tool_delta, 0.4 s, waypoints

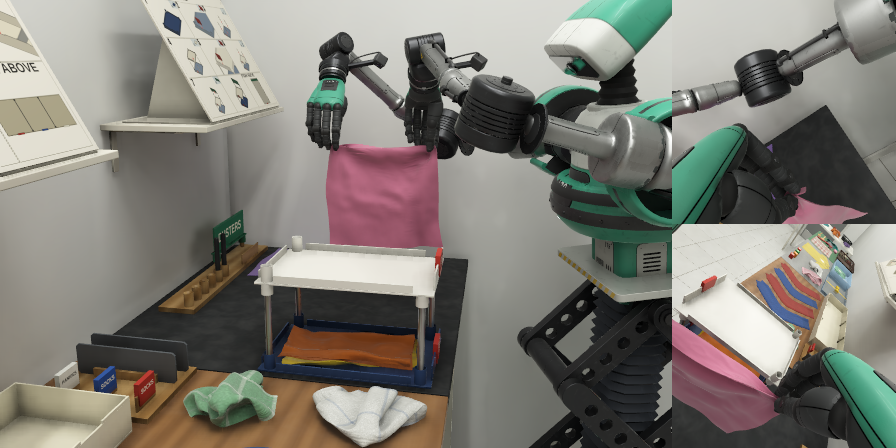R -3 189 1440, 0 100 1, -18 1 -98, 0, tips 17 56 122, 21 68 125, 4 61 125, -13 60 122, -27 62 110. L 198 190 1401, 1 100 0, -15 0 -99, 0, tips 13 -35 123, 22 -46 124, 4 -46 125, -13 -47 122, -28 -49 110. Base. Camera 556, 0 25 97, 100 0 0

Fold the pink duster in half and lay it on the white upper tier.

R500531461500500503500t500509496i499491498m501494498r500500500l500500500 L499533461500500503500t503487495i498509496m501505497l500500500 B500500500
